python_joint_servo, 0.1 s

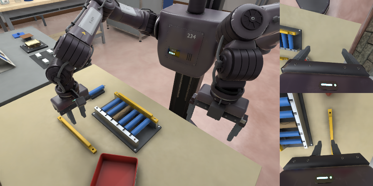R joints 118 13 -130 60 -75 40 -131, 620 -168 97, 0 0 -100, 99 -10 0, 32. L joints -26 142 40 109 -74 43 145, 451 242 185, 0 0 -100, 0 100 0, 110. Torso joints 631. Base. Camera 808 245 570, -61 -43 -66, -58 81 1
right.servo_j([2.062, 0.220, -2.273, 1.051, -1.305, 0.693, -2.286])
right.gripper.move(0.032)
left.servo_j([-0.451, 2.485, 0.703, 1.894, -1.283, 0.751, 2.537])
left.gripper.move(0.110)
torso.move(0.631)
base.move(0.000, 0.000, 0.000)

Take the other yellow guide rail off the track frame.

right.servo_j([2.123, 0.319, -2.186, 1.325, -1.292, 0.606, -2.108])
left.servo_j([-0.451, 2.486, 0.703, 1.893, -1.283, 0.751, 2.537])
